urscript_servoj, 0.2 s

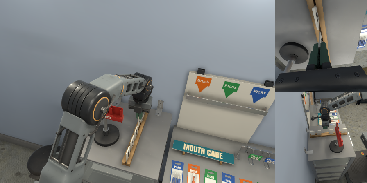R joints 16 29 91 0 60 -12, 533 -140 109, 0 -1 -100, -6 -100 1, 3. Torso joints 494. Camera -120 -255 805, 75 15 -64, 22 -97 3
servoj([0.2857, 0.5056, 1.5897, -0.0074, 1.0414, -0.2173])
rq_move(248)
set_torso([0.494])

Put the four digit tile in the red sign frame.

servoj([0.2792, 0.4431, 1.5284, -0.0072, 1.1663, -0.1900])
rq_move(255)
